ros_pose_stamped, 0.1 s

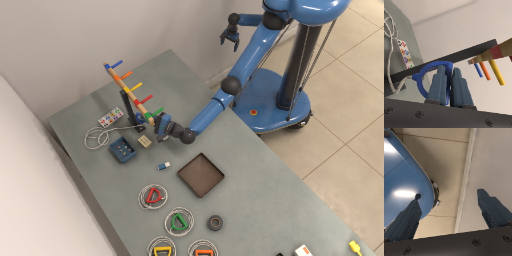R 319 -146 577, 8 3 -100, 91 -41 7, 94. L 591 721 951, 96 -25 8, -19 -45 87, 12. Base. Camera 150 1464 2191, 15 -50 -86, -98 -21 -4
right_pose: {position: {x: 0.3191, y: -0.1463, z: 0.5774}, orientation: {x: 0.839, y: 0.542, z: 0.043, w: 0.011}}
right_gripper: {position: 0.0940}
left_pose: {position: {x: 0.5909, y: 0.7210, z: 0.9507}, orientation: {x: 0.623, y: 0.266, z: 0.582, w: 0.450}}
left_gripper: {position: 0.0124}
base: {forward: 0.0000, left: 0.0000, turn_left: 0.000}

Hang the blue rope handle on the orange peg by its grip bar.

right_pose: {position: {x: 0.3196, y: -0.1453, z: 0.5774}, orientation: {x: 0.839, y: 0.542, z: 0.042, w: 0.012}}
left_pose: {position: {x: 0.5919, y: 0.7228, z: 0.9486}, orientation: {x: 0.623, y: 0.266, z: 0.581, w: 0.450}}
left_gripper: {position: 0.0001}
base: {forward: -0.0059, left: -0.0118, turn_left: 0.009}
